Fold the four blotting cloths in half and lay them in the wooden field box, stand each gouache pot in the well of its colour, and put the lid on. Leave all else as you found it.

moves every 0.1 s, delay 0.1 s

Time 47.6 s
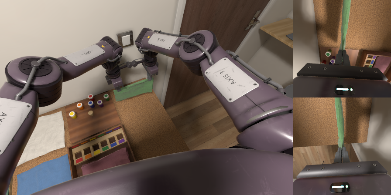C557 R505657384500600499457500590003e536558320 L460657363500600500542500409002e438559296

L499499496
L499499496
hold
hold
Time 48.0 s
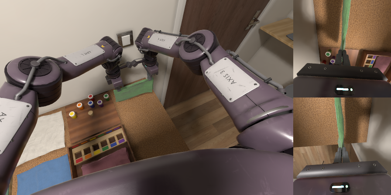C557 R505657384500600499457500590003e536558320 L460657363500600500542500409002e438559296

hold
hold
hold
hold
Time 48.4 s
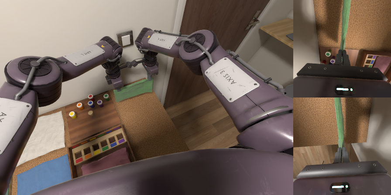C557 R505657384500600499457500590003e536558320 L460657363500600500542500409002e438559296

hold
hold
R504498492 L501498492
R506495486 L503496486
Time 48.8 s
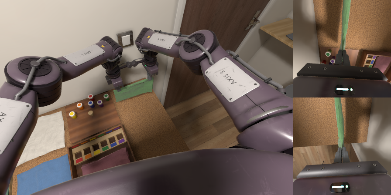C557 R505657383500600499457501590003e538558320 L461657362500600500542500409002e437558296

R508491477 L507492477
R510489469 L510489469
R510487464 L510488464
R508488462 L509490462
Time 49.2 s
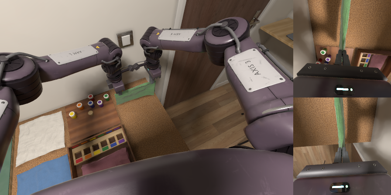C557 R509653372500600500457500590003e555550322 L464653351500600501543501409002e424554294

R506491461500500500500 L507492463
R504494461 L506494463e482494493
R502495462 L503496462e482496493
R500496462 L501497462
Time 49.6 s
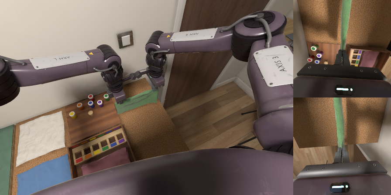C557 R511651356500600500457500591003e568548321 L467651335500600501543501410002e414552291

R498497461 L499497461
R496497461 L497497461
R495498461e504498499 L494498461
R493498462 L493498462
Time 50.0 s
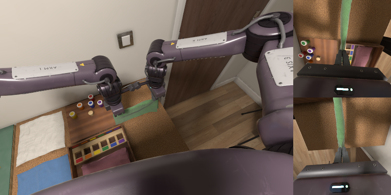C557 R509649339500600500457500590003e573547320 L465650319500600501542501409002e405553287

R491498462 L491498463e483498489
R490498463 L489499463
R488499464 L487499464
R486499465 L485499465
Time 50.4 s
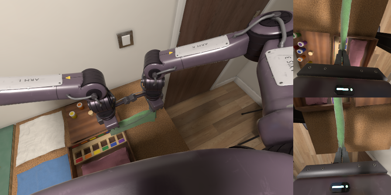C557 R505649324500600500457500591003e571548321 L461649303500600501543501410002e396552281

R483499465 L483499465
R480499466 L481500466
R479499467 L480500468
R479500468e472503503 L479500468e478497475
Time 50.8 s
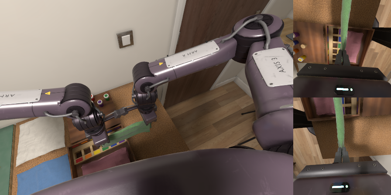C557 R497648309500600500457500591003e563550322 L453649289500600501543500410002e387553272

R478500469 L478499468
R478499469 L478499470
R477499469e467504499 L477500470
R477499470e462494497 L476500470
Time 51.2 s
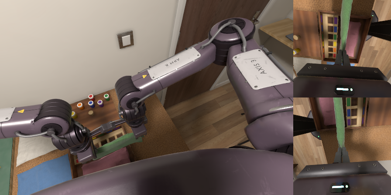C557 R488649298500600500457500590003e553552323 L444649277500600500542500409002e380552262

R477500471e462493495 L476499470
R478500471 L477500471
R477503471 L478503471
R478506472 L479506472
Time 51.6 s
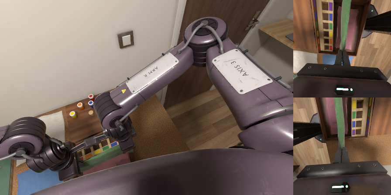C557 R478649285500600500457500590003e537551321 L433649265500600500543500409002e371552241

R485512472 L485512472
R493517472 L492518472
R504520474 L502520474
R511520477 L510520477e501508491
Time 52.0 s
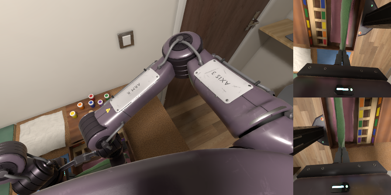C557 R472655274500600500457500590003e525557317 L427656253500600500543500410002e370554221

R512516483 L512515483e501508497
R508509490 L509508489
R504504495 L505503495
hold
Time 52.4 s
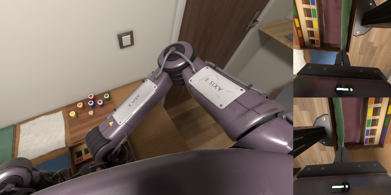C557 R475662267500600500457500590003e522563315 L431662246500600500542500409002e369557219

hold
hold
hold
hold
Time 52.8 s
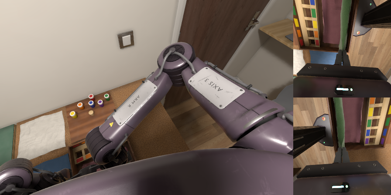C557 R475662267500600500457500590003e522563315 L431662247500600500543500410002e370557219

R502499500 L502500500
R502500501 L503500502
R501500502 L503499502
L502499501
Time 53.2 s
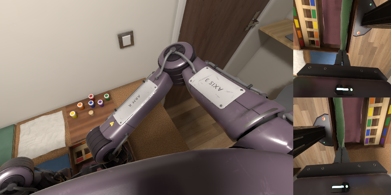C557 R475662268500600500457500590003e522563316 L431662247500600500543500409002e370557220

hold
hold
hold
hold
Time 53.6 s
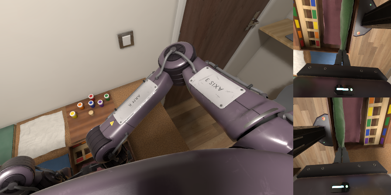C557 R475662268500600500457500590003e522563316 L432662247500600500542500409002e370557221

hold
hold
hold
R503500496 L503500497
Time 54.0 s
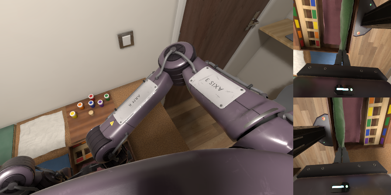C557 R475662268500600500457500590003e522563315 L432662247500600500543500409002e370557221

R504502493 L504502493
R506505488 L506505488
R507509485500501500500 L507509485
R506514489 L505513489499500500500
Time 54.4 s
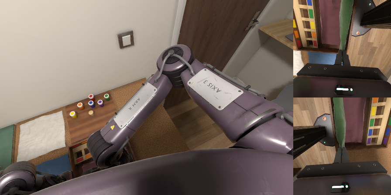C557 R477664264500600500458500591003e521565314 L433664243500600500543500409002e370558220

R503517497498500500500 L502517497498500499500
R498516506495500500500 L499517506496500498500e500510512
R496515512493500499500e510503504 L496515512494500497500e501509516
R494512515491500499500e510501504 L494512514492500496500
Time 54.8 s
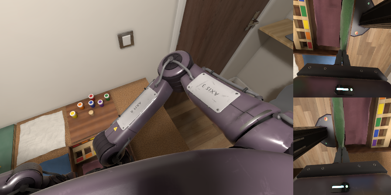C557 R477671265501600495458505591003e523569315 L433671244502600496542495410002e370561224

R493510516491500499500 L493510516492500496500
R493511515492500499500 L494510515493500497500
R494512514492501499500 L494511514493500497500
R495512513493501499500 L494512513493500497500
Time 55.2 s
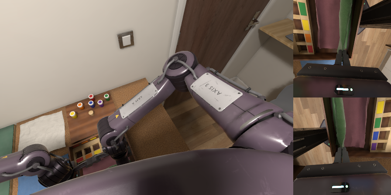C557 R473677272503598480459519589003e527571315 L429677251508598483542481411002e371565234

R495513513493500499500 L494513514494500497500
R494513513493500499500 L494513513494500497500
R494514513493501499500 L495513513494500497500
R494514513493501499500 L495513513494500498500
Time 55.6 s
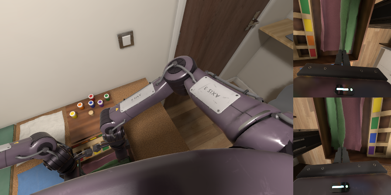C557 R470683278505595470460530587003e526574314 L427683258513596473541470414002e374568242

R494513513494501499500 L494514513494500498500
R495513513493501499500 L494514513494500497500
R495513513493501499500 L494513513494500497500
R495513513493501499500e484516485 L495513513494500497500
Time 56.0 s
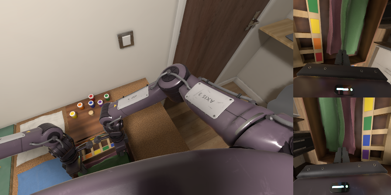C557 R467689284506591459462540583003e522579310 L424689264517592464539461417002e378572250

R495512512494500499500e481518481 L496512512494500497500
R497509508495500499500e483515481 L497508508495500498500
R498505504497501499495e487509485 L498504505
R500501501e492504492
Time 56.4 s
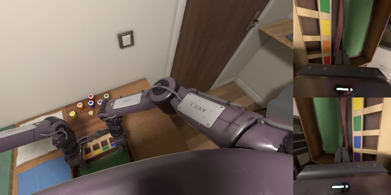C557 R465693288507587452463547580003e516584302 L422693268520589458538454420002e382576255

L501500500500500500500
hold
hold
L501499499
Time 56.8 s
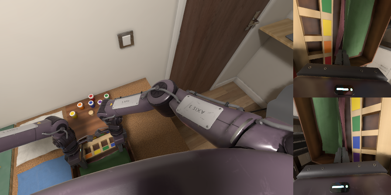C557 R465693288507588452463547580002e516585303 L422694268520589458538454420002e382576256

hold
hold
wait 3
L500499499
hold
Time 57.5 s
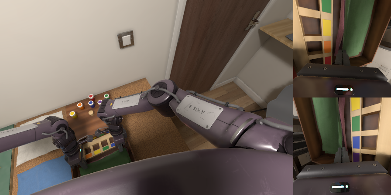C557 R465693288507588452463547580002e516585302 L422694268520589458538454420002e382576256

hold
hold
R502499499500500500518 L501499499500500500518
hold
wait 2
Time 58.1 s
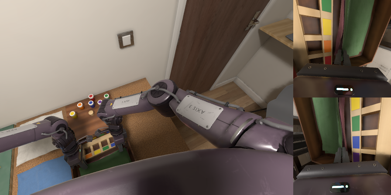C557 R465693289507588452463547580006e516585302 L422694268520589458538453420019e382576256

hold
hold
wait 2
R501497501 L500498501
R500495503500499501500 L499495503
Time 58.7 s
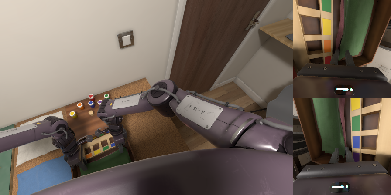C557 R465693289507588452463547580020e516585302 L421693268520588458538453420020e382576256

R498490506 L498490506
R497485507 L497485508
R498482506 L498482508
R499481505501499501500 L498481505500501501500
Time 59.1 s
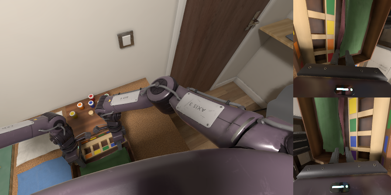C557 R464688292507588452462547580020e516581304 L420688272520589458538453420020e381573256

R500480503504499501500 L499480503503500502500e494486498
R501480503507499501500 L500480503506500503500e491484491
R500481502509499502500 L500481502508500504500
R499483502510499502500 L499483502509500504500
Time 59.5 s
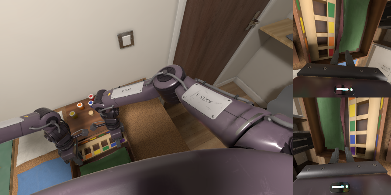C557 R463680294506592461460538583020e521575310 L419680273516592465539461416020e377567251

R500485502510499502500 L499485502509500504500
R500486502509499502500 L500487502508500504500
R501490501507500501500 L500490502506500503500
R501494500504500501500 L500494501504500502500
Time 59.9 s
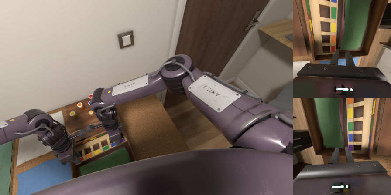C557 R462674295504596474459526587020e525571314 L419674275511597476541474413020e374563245

R501497500 L501497500
hold
hold
hold
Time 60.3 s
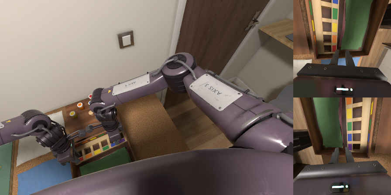C557 R462673295503597475458524588020e525570314 L419673275510597478541476412020e373563244

B500501501
B500505506
B500514515
B499524526
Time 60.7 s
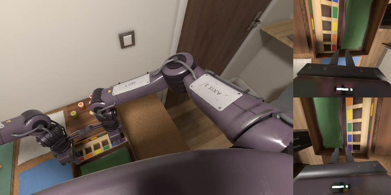C557 R462673295503597475458524588020e525570314 L418673274510597478541475412020e373563245

R497500498501500499500 B498533536
R496500497 B498541544
B498546550
B497550555
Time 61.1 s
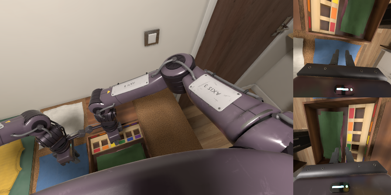C557 R462674295504597475458524588020e524570314 L418674274510597478541475412020e373563243

B497551557
B497551556
B497549554
B497545549
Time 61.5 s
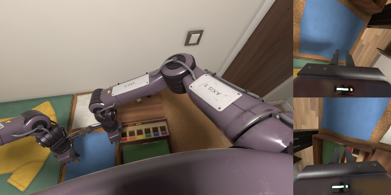C557 R463674295504597475458524588020e525570314 L419674274511597478541475412020e374563244

B497539542
B498531534
B499522525
L504498500500500501500 B500513515
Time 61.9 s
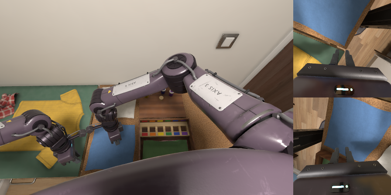C557 R464674295504597475458524588020e527570315 L420674275511597478541475412020e375563245

hold
hold
hold
hold
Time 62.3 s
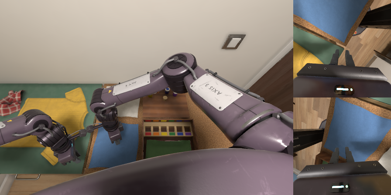C557 R462673295504597475458524588020e525570314 L419673275510597478541476412020e373563244

hold
R501499499501502500524 L501500501501502500524
R506500500502504500500 L505499506502504500500
R512500501504507500500 L509499513504507501500
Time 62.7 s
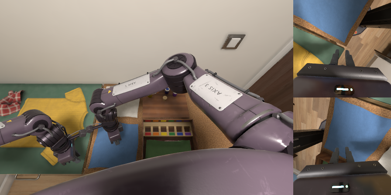C557 R464674295503597477461523589020e527571315 L420674276510597479538477411020e374563245

R517501501506510500500 L512500518505510502500
R518502500506511500500 L513502520506511502500
R517503500506512499500 L513503520507512501500
R517504500507512499500 L512505520507512501500
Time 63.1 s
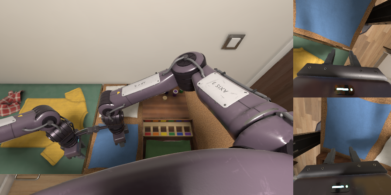C557 R470675296501599485477515596044e533572317 L424674284505599486523486404044e376565251

R517506500507512500500 L512506520507512501500
R518509500507512500500 L512508520506512501500
R518512501506511499500 L513512520506512501500
R517518501506510499500 L512519518506511501500
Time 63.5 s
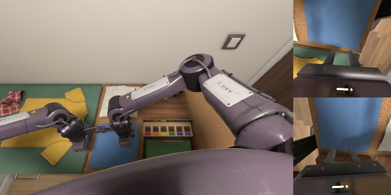C557 R477679296500600495494505600044e540574318 L429679294502600495505495400044e380567259

R514525500505509500500 L510526515505509501500
R508530499503505500500e498514494 L506530508503505501500e513514513
R503532500e492514492 L502531501e512514510
R500524500500500500500 L500523499501500500500
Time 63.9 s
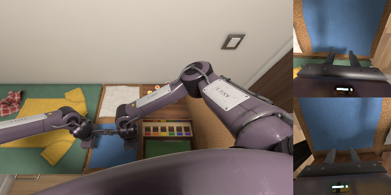C557 R480692296500600500503500600044e539581315 L431692298500600499497499400044e386574264

R501514499 L501514499
R501506499 L501506499
R501501499
hold
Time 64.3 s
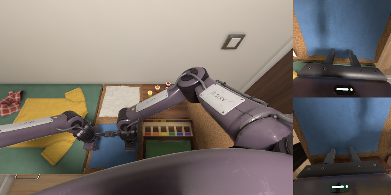C557 R481696296500600500503500600044e539583314 L432696298500600500497500400044e387576264

hold
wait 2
L502499500
hold
hold
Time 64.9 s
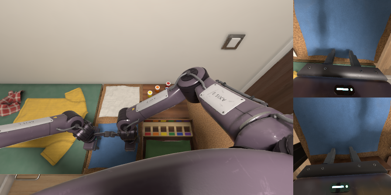C557 R481696296500600500503500600044e539583314 L432696298500600500497500400044e387576264

L501499500
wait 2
R501501499 L501500499
R501502499 L501502499
R501505500 L501505499
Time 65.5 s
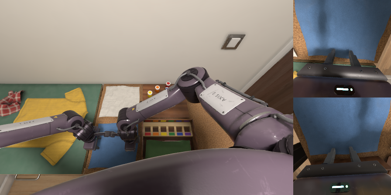C557 R481696296500600500503500600044e539583313 L432696298500600500497500400044e387576264

R501507500 L501506499
R502508499 L501507500
R502508500 L500507500
R501506500 L501505499
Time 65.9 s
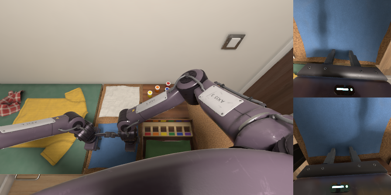C557 R481699297500600500503500600044e538585312 L432699298500600500497500400044e389578265

R501503499 L501503499
hold
hold
R501503499500500501497 L501503499500500500497
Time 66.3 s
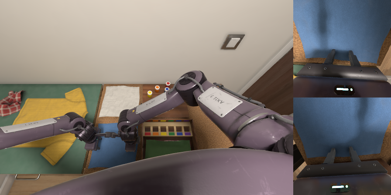C557 R480700297500600500503500600044e538586313 L431700299500600500497500400044e388578265

hold
hold
L501503499500500500497
R501503500500500500497
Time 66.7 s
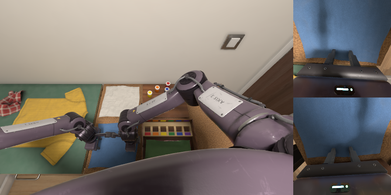C557 R480700297500600500503500600042e538585313 L431700299500600500497500400043e388578265

L501503499500500500497
R501503500500500500497
L501503499500500500497
R501503499500501500497
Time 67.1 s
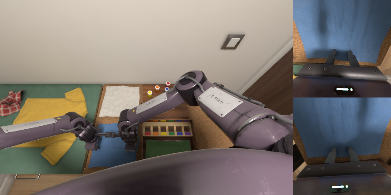C557 R480700297500600500503500600039e538585313 L431700299500600500497500400038e389578266

L501503499500500500497
R501503499500500500497
L501503499500500500497
R501503500500500501497
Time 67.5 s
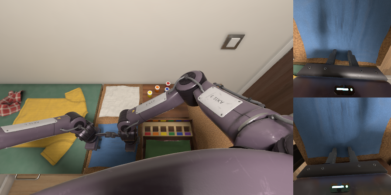C557 R480700297501600500503500600035e538586313 L431700299500600500497500400035e389578266

L500503499500500500497
R502503500500500500497
L500503499500499500497
R502503499500500500497
